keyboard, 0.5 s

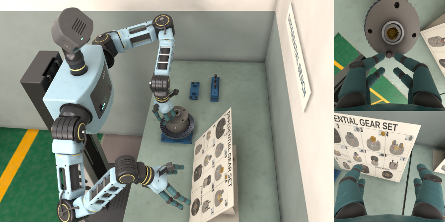R -35 963 506, 71 70 9, 12 0 -99, 112, tips 18 -66 131, 19 65 131, -19 65 132, -19 -66 131. L -98 1078 904, -1 100 0, 69 0 -73, 19, tips 18 18 131, 19 -17 131, -19 -18 131, -19 17 131. Base. Camera 1223, -6 75 66, 100 8 0

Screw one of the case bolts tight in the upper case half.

R> x1 L> d20 q63
